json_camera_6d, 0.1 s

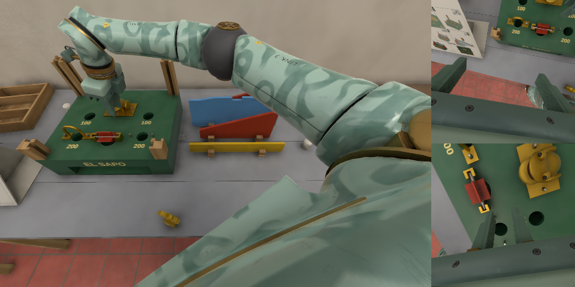R -304 -108 527, -21 55 81, 11 -81 58, 26. L -431 -53 209, -23 22 95, 97 14 21, 110. Base. Head -34 54. Camera 571, 0 -58 -81
{"right": {"position": [-0.304, -0.108, 0.527], "rotation": [-0.973, -0.205, -0.108, 0.105, -0.806, 0.582], "gripper": 0.026}, "left": {"position": [-0.431, -0.053, 0.209], "rotation": [0.082, -0.965, 0.249, 0.969, 0.135, 0.207], "gripper": 0.110}, "base": [0.000, 0.000, 0.000], "head": [-0.602, 0.949]}

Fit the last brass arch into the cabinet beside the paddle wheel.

{"right": {"position": [-0.280, -0.118, 0.532], "rotation": [-0.975, -0.192, -0.111, 0.093, -0.810, 0.579], "gripper": 0.057}, "left": {"position": [-0.431, -0.054, 0.209], "rotation": [0.082, -0.965, 0.249, 0.969, 0.135, 0.207], "gripper": 0.110}, "base": [0.000, 0.000, 0.000], "head": [-0.601, 0.949]}
